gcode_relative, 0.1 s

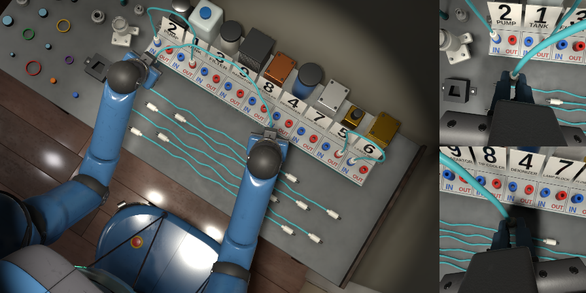R 551 -94 154, 43 9 -90, 32 -95 5, 13. L 558 276 156, 44 9 -89, -9 -99 -14, 12. Base. Camera 274 -115 1497, 14 9 -99, 52 -86 0

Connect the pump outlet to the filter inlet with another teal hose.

T1 G91 G1 X5.0 Y27.1 Z2.1 A2.3 B-2.1 C-0.2 S0.0
T2 G91 G1 X3.9 Y2.8 Z2.3 A-1.7 B-2.5 C2.2 S0.2
